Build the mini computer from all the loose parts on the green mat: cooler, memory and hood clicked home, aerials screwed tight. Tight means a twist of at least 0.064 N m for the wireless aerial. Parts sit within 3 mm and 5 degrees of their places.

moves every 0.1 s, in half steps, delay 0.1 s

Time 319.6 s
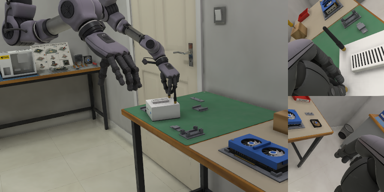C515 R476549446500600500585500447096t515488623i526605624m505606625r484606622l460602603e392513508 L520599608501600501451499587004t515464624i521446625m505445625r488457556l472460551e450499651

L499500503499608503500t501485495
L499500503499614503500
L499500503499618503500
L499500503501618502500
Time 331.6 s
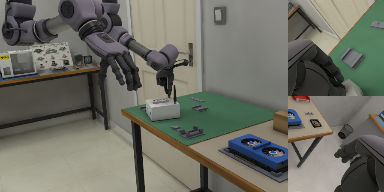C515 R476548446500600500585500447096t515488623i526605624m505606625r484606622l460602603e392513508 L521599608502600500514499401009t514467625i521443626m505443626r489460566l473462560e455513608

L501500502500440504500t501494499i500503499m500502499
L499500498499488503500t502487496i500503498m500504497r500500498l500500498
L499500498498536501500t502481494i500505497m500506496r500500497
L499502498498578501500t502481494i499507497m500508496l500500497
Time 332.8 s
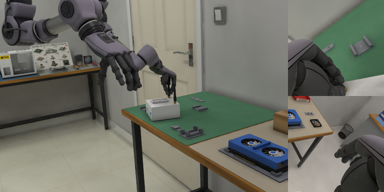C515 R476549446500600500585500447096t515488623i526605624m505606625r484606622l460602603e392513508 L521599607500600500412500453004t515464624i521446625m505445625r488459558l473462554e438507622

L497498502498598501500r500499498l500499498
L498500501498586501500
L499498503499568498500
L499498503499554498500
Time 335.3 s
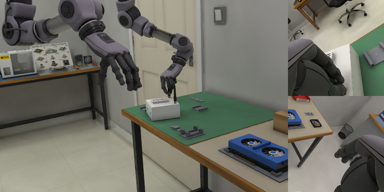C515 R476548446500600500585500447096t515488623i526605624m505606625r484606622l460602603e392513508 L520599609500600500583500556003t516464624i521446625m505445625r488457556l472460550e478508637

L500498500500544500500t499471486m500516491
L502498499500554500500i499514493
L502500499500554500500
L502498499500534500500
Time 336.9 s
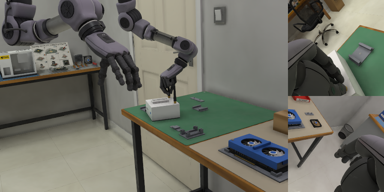C515 R476548446500600500585500447096t515488623i526605624m505606625r484606622l460602603e392513508 L520599609500600500598500518002t517462624i521445625m505445625r488457556l472460550e479511627

L501498497502554499500
L499498498502552499500
L498498501503532501500t491473487
L499498503503512501500
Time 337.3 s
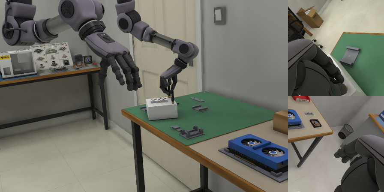C515 R476548446500600500585500447096t515488623i526605624m505606625r484606622l460602603e392513508 L521599608500600499599500484002t519462624i521445626m505446625r488457556l472460550e478513619

L499498503502504499500
hold
Lt494480492i499513495m500510494
Lt496493497i500505498m500504498
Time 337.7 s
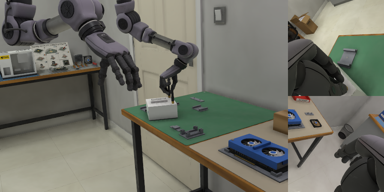C515 R476548446500600500585500447096t515488623i526605624m505606625r484606622l460602603e392513508 L521599608500600500598500479002t519462624i521445626m505446625r488457556l472460550e477513618

Lt500501500i500499500m500499500
hold
Lt499501500i500499500m500498500
Li500499500m500499500
Lt499502500i500497500m500497500
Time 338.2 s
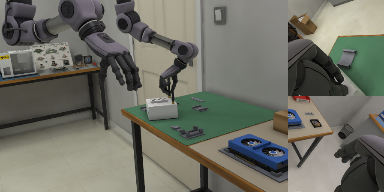C515 R476548446500600500585500447096t515488623i526605624m505606625r484606622l460602603e392513508 L521599609500600500598500479007t520465624i521443626m505444625r488457556l472460550e477513618

L500492500t498506500i501493500m500492500r500501503l500501503
L498482501500496500500t496511500i501490500m500489500r500502506l501502505
L499464503500486500500t496510500m500491500r500503507l501503506
L499446503500474500500t497504500r500502506l500502505
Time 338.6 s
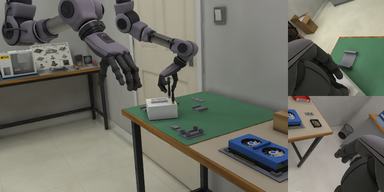C515 R476549446500600500585500447096t515488623i526605624m505606625r484606622l460602603e392513508 L520596609500600500598500481023t517473624i522435626m505435625r488459560l473461554e476513619

L497430502500464500500r500501504l500500504
L492422498500456500500r500500503l500500503
L478426489500460500500t500503500i500496500m500496500
L464430481498464501500t500506500i501493500m500493500
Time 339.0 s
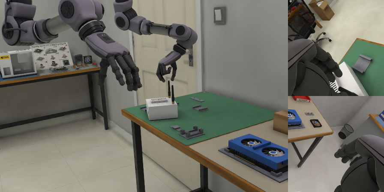C515 R476549446500600500585500447096t515488623i526605624m505606625r484606622l460602603e392513508 L519581609501600501600499508028t515475624i522432626m505432625r489460565l473462559e474510633

L453440474498472501500t500510500i501490500m500490500
L450446473499476503500t500511500i501489500m500489500
L459464477499484503500t500512500i501489500m500489500
L473476485498490501500t500511500i501489500m500489500
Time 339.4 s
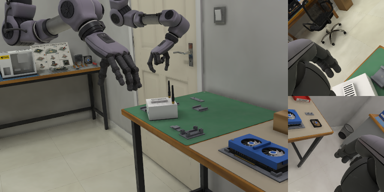C515 R476549446500600500585500447096t515488623i526605624m505606625r484606622l460602603e392513508 L509568604501600501596499527050t515485625i523421626m505420625r489460566l473463559e467505645

L486488492t500511500i501489500m500489500
Lt500511500i501489500m500489500
Lt500512500i501489500m500489500
Lt500512499i501489499m500489500
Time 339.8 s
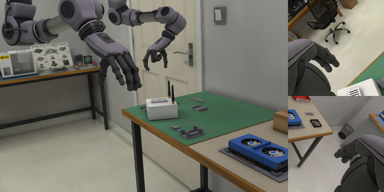C515 R476548446500600500585500447096t515488623i526605624m505606625r484606622l460602603e392513508 L507566602500600501595499530078t515499625i525406626m505407625r489460566l473463559e465504647

Lt500511498i501490498m500489500
hold
L502502499
Li500499500
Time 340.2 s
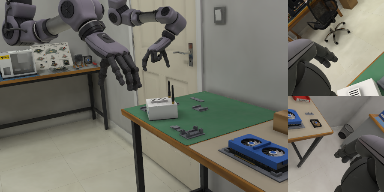C515 R476549446500600500585500447096t515488623i526605624m505606625r484606622l460602603e392513508 L507566602500600501595500530096t515511623i526395624m505395626r489460566l473463559e465504647

hold
hold
hold
hold
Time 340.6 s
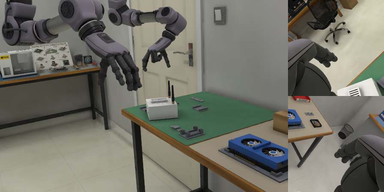C515 R476549446500600500585500447096t515488623i526605624m505606625r484606622l460602603e392513508 L507566602500600501595500530096t515512623i526394624m505394625r489460566l473463559e465504646

hold
hold
hold
hold
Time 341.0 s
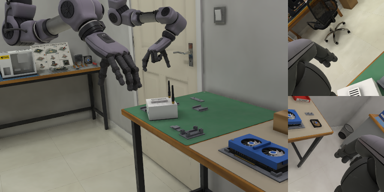C515 R476549446500600500585500447096t515488623i526605624m505606625r484606622l460602603e392513508 L507566602500600501595500530096t515512623i526394624m505394625r489460566l473463559e465504646

hold
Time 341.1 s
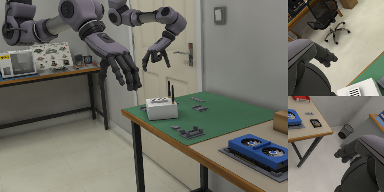C515 R476549446500600500585500447096t515488623i526605624m505606625r484606622l460602603e392513508 L507566602500600501595500530096t515512623i526394624m505394625r489460566l473463559e465504646

hold
hold
hold
hold
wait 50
done
